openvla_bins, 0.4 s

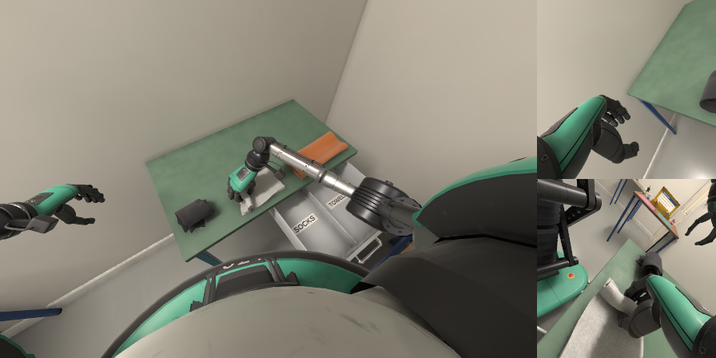R -88 62 670, -1 53 85, -80 50 -33, 20, tips 16 32 122, 21 66 124, 4 67 124, -12 66 121, -27 68 109. L -484 84 496, -1 46 89, 7 89 -46, 44, tips 15 -17 124, 21 -76 125, 4 -77 125, -12 -77 122, -28 -79 109. Base. Head -14 56. Camera 1416, 1 -54 -84

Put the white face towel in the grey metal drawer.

131 116 115 128 127 128 0 128 130 128 127 126 127 128 125 128 128 126 128 128 124 128 128 128 128 128 128 128 117 128 128 128 128 128 128 128 128 128 128 128 128 128 128 128 128 128 128 128 128
